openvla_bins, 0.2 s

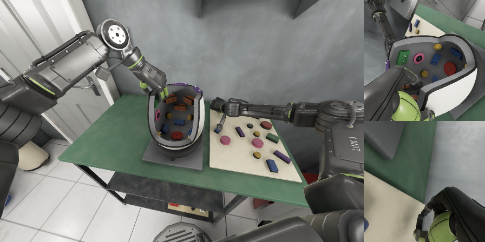R 228 -68 757, 44 11 89, -77 -47 44, 15, tips 15 25 124, 15 66 125, 6 45 63, -10 43 56, -22 42 51. L -105 -93 480, -12 40 91, -94 -33 2, 26, tips 13 -21 123, 19 -62 125, 6 -62 126, -10 -43 56, -22 -41 51. Base. Camera 507, 0 -73 -68

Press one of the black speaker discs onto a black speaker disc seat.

128 131 131 128 128 128 1 128 127 128 127 130 128 128 128 128 128 128 128 128 128 128 128 128 128 128 128 128 29 128 128 128 128 128 128 128 128 128 128 128 128 128 128 128 128 128 128
